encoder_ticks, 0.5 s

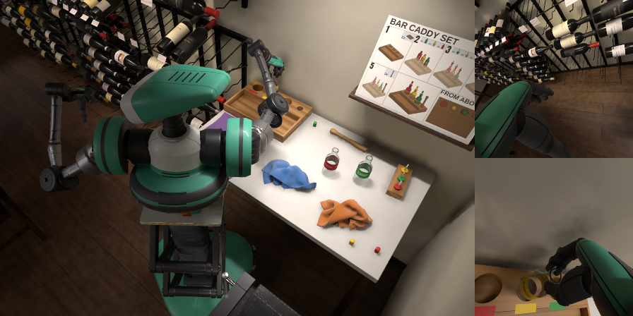R joints 80 26 -48 52 18 -94 72, 698 -350 165, 3 -3 -100, 47 -88 4, 16, tips 14 32 124, 24 62 125, 5 64 125, -10 43 56, -22 42 51. L joints -6 51 48 124 65 -95 3, 384 456 202, 0 0 -100, -100 0 0, 96, tips 15 12 123, 21 -106 124, 4 -106 125, -13 -107 122, -28 -104 102. Torso joints 235. Base. Camera -679 -226 1169, 64 3 -77, 3 -100 -1
2959,2338,1498,2645,2249,979,2867,16,14,32,124,24,62,125,5,64,125,-10,43,56,-22,42,51,1979,2627,2592,3463,2790,962,2083,96,15,12,123,21,-106,124,4,-106,125,-13,-107,122,-28,-104,102,235,0,0,2048

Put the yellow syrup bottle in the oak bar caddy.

2944,2340,1499,2648,2245,990,2875,1,17,66,108,20,42,117,5,46,116,-10,43,56,-21,41,51,1979,2627,2592,3463,2790,962,2082,96,15,12,123,21,-106,124,4,-106,125,-13,-107,122,-28,-104,102,235,0,0,2048
